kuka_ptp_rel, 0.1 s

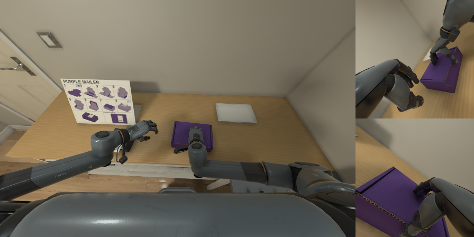R joints 21 46 -81 117 -23 -81 102, 424 -84 74, 22 -3 -98, 96 -15 22, 92, tips 17 -8 124, 29 101 125, 6 102 125, -17 101 121. L joints -4 80 -47 130 -24 -6 71, 402 135 169, 28 -27 -92, -60 70 -39, 30, tips 17 -24 124, 26 -70 125, 6 -70 124, -15 -70 121. Torso joints 766. Base. Head 0 55. Camera 122 0 710, 57 0 -82, 0 -100 0

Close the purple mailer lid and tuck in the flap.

R: PTP_REL {A1 0.00, A2 0.01, A3 0.01, A4 -0.04, A5 0.02, A6 0.05, A7 0.01}
R: GRIP(77.5)
L: PTP_REL {A1 -8.36, A2 -3.33, A3 6.95, A4 -0.15, A5 -2.75, A6 1.95, A7 -0.68}
L: GRIP(30.3)
